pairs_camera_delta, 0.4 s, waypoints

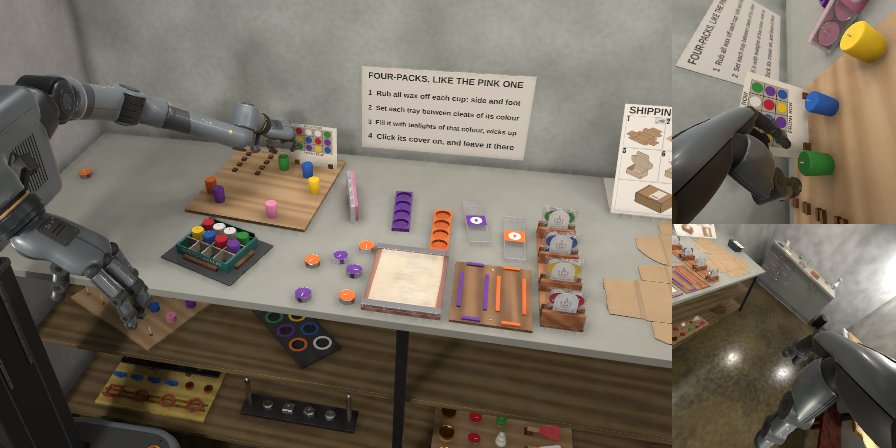R -309 97 850, 3 81 58, 98 9 -17, 96, tips 17 -13 122, 29 106 123, 6 107 125, -18 107 121. L -168 -240 2053, -6 41 91, -95 26 -18, 26, tips 16 -18 124, 26 -76 125, 6 -44 74, -13 -40 67. Base. Camera 1883, -3 -81 -58

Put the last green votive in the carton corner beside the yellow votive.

R: position x=+0 y=+0 z=+0 | L: position x=+2 y=+22 z=+14 rotation rx=+0.0 ry=-0.4 rz=-0.3 grip=-7 thumb thumb_x=+0 thumb_y=-5 thumb_z=+0 index index_x=-1 index_y=+6 index_z=+0 middle middle_x=+0 middle_y=+0 middle_z=+0 ring ring_x=+0 ring_y=+0 ring_z=+0 | base forward=+0 left=+0 turn_left=+0.0
